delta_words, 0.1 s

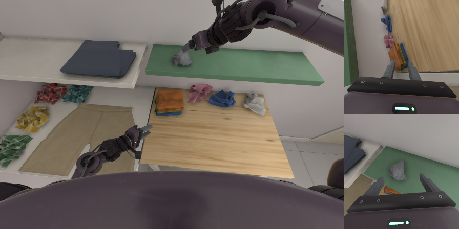R 100 289 506, -31 66 68, 91 0 41, 100. L -121 595 275, 57 50 65, -33 86 -38, 35. Base. Head 0 58. Camera 757, 0 85 53, 100 0 0

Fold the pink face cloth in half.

R right 3 down 1 near 6 tipnear 1 cw 1 tipleft 1 close 30 L right 0 B500500500
